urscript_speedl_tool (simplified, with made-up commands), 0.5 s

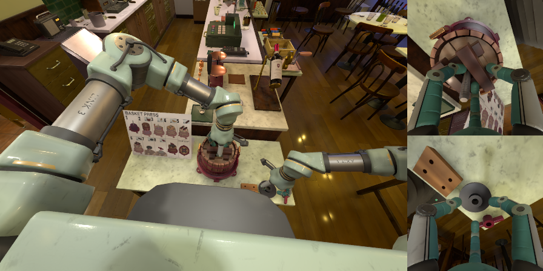R 309 675 201, 0 100 0, 98 0 22, 58, tips 0 -37 146, 32 18 146, -32 18 146. L 66 544 326, -3 100 -1, -11 -1 -99, 41, tips 0 32 146, 23 -14 147, -23 -13 146. Base. Head 5 54. Camera 1388, 0 81 58, 100 0 0

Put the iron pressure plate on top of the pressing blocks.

right: speedl(in_tool([0.000, 0.000, 0.066, 0.00, 0.00, 0.00]), a=5)
right: rq_move(180)
right: set_thumb([0.000, 0.010, 0.000])
right: set_index([-0.007, -0.004, 0.000])
right: set_middle([0.007, -0.004, 0.000])
left: speedl(in_tool([-0.058, -0.001, -0.177, 0.00, 0.00, -0.05]), a=5)
left: rq_move(181)
left: set_thumb([0.000, 0.000, 0.000])
left: set_index([0.000, 0.000, 0.000])
left: set_middle([0.000, 0.000, 0.000])
set_base([0.000, 0.000, 0.000])
set_head([0.00, 0.00])
